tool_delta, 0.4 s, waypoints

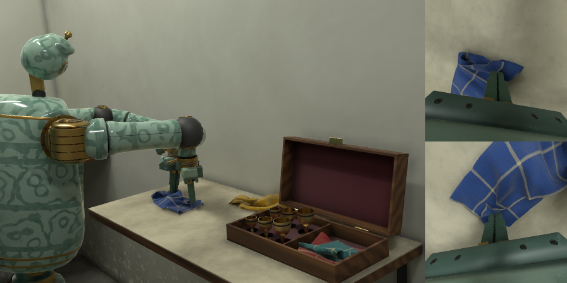R -116 562 1698, 2 100 0, -14 0 99, 1. L -189 561 1826, -16 98 -12, 78 20 60, 2. Base. Camera 586, -2 21 98, 100 8 0

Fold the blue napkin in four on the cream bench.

R498501501500500500499 L501502500500500500498 B500500500
